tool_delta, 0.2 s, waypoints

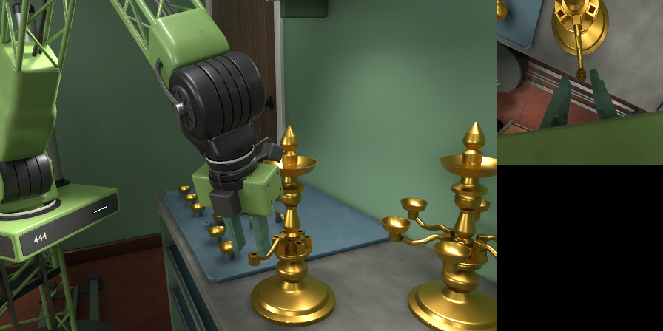R -7 267 520, 14 97 22, 88 -1 -48, 31. Base. Camera 1170, -1 25 97, 100 5 0

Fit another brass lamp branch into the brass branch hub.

R559409509506500482498 B500500500
